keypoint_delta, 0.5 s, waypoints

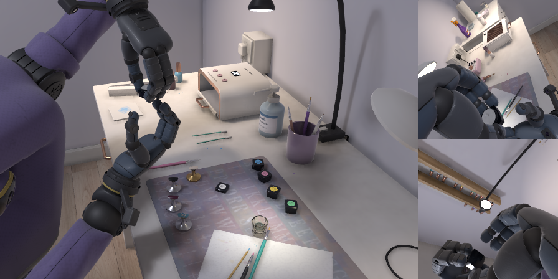R -97 307 567, 0 -100 1, 71 1 70, 38, tips 16 13 105, 26 67 106, 7 67 106. L -96 263 571, 1 100 1, -70 0 71, 22, tips 17 -20 105, 26 -58 106, 7 -58 106. Camera 576, 0 53 85, 100 -1 0

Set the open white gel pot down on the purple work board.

R478506399492500509507500491t500500500i500501500m500500500 L531520536510500491488499510t500497499i500502499m500501499
